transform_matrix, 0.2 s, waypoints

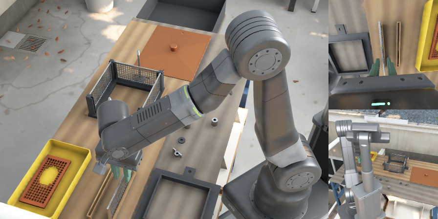R 434 -242 948, 0 0 -100, 61 -79 0, 20. Camera 689 357 1894, -37 -57 -73, -83 55 -1
matrix: 0.792 0.611 -0.001 0.434 0.611 -0.792 0.001 -0.242 0.000 -0.001 -1.000 0.948; gripper: 0.020

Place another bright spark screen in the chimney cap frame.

matrix: 0.792 0.611 0.000 0.434 0.611 -0.792 0.000 -0.242 0.000 0.000 -1.000 0.936
